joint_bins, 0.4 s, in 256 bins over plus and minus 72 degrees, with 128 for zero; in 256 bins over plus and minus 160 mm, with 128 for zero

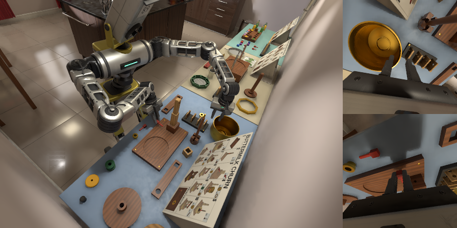R joints 86 9 -105 126 -124 89 -66, 313 18 841, 40 5 -92, -11 99 0, 15. L joints 102 38 -109 73 -77 83 -30, 543 254 914, -1 0 -100, -89 -46 1, 33. Torso joints 357. Base. Camera 749 -394 1581, -42 52 -74, 68 72 12

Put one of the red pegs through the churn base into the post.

128 120 128 121 127 125 121 0 128 128 128 128 128 128 128 74 128 128 128 128
